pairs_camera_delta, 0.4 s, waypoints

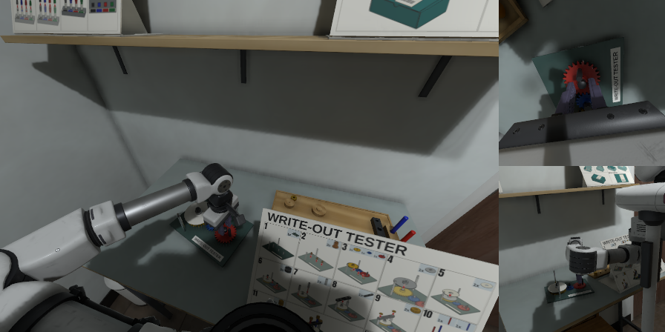R -83 207 576, 0 78 63, -54 53 -65, 26. Base. Camera 1474, 0 -78 -63

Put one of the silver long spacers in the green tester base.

position x=+9 y=-53 z=-32 rotation rx=+0.1 ry=+0.4 rz=+0.3 | base forward=+0 left=+0 turn_left=+0.0
